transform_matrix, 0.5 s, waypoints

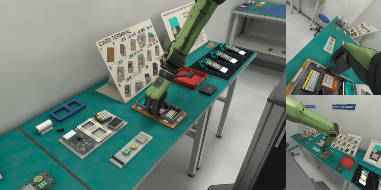R 179 -467 873, 4 -4 -100, 100 -7 4, 11, tips 15 34 124, 24 60 125, 6 60 125, -10 40 66. Base. Camera 758 -57 1443, -63 -52 -57, -64 77 0
matrix: 0.069 0.997 0.038 0.179 0.997 -0.068 -0.043 -0.467 -0.041 0.040 -0.998 0.873; gripper: 0.011; thumb: 0.015 0.034 0.124; index: 0.024 0.060 0.125; middle: 0.006 0.060 0.125; ring: -0.010 0.040 0.066
base: 0.000 0.000 0.000

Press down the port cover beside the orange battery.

matrix: 0.070 0.997 0.043 0.179 0.996 -0.068 -0.049 -0.468 -0.046 0.046 -0.998 0.871; ring: -0.010 0.041 0.065
